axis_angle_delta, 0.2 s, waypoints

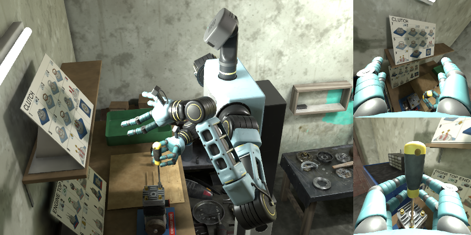R 320 29 359, 74 67 -7, 68 -74 5, 24, tips 18 -17 128, 19 23 131, -19 19 131, -19 -16 130. L 382 205 695, 74 -59 -32, -54 -81 23, 112, tips 19 66 131, 19 -66 131, -19 -66 131, -19 66 131. Base. Camera 399 1167 1305, -11 -83 -55, -99 16 -3

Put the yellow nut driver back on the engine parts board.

right position: 0.2 -0.1 -0.1; rotation: 0.01 0.03 1.00 9.1; gripper: 0.9; thumb: 0.0 2.4 -1.1; index: 0.1 -4.4 -2.9; middle: 0.1 -3.7 -2.3; ring: 0.1 3.0 -1.6
left position: 0.2 -0.1 0.0; rotation: 0.93 0.35 -0.13 0.1
base: 0.0 0.0 0.0
